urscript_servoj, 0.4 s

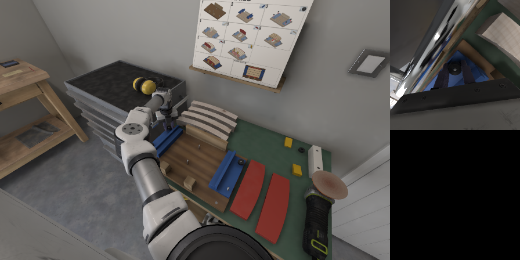R joints -61 89 105 50 81 78 150, 780 409 42, 0 0 -100, 67 -74 0, 28. Torso joints 668. Base. Head 22 45. Camera 245 31 662, 66 27 -71, 37 -93 0
servoj([-1.0702, 1.5577, 1.8346, 0.8703, 1.4081, 1.3624, 2.6190])
rq_move(189)
set_torso([0.668])
set_base([0.000, 0.000, 0.0000])
set_head([0.3839, 0.7841])

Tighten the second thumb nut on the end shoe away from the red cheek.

servoj([-1.0684, 1.5549, 1.8279, 0.8676, 1.4139, 1.3651, 2.7897])
rq_move(166)
set_head([0.3822, 0.7841])
